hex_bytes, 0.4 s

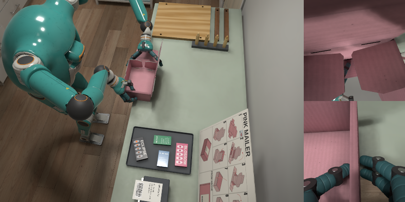R -128 1064 663, 56 82 -4, -13 4 -99, 11, tips 0 -12 141, 12 16 145, -12 16 145. L -77 1057 854, -7 46 -88, 97 -18 -17, 126, tips 0 98 129, 12 -96 133, -12 -98 132. Base. Camera 1095, -3 86 51, 100 3 0

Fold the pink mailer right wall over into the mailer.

800800800800800800E8080080080080080D80880080F80680080080080080080000080078085780085883880085F83E800800800
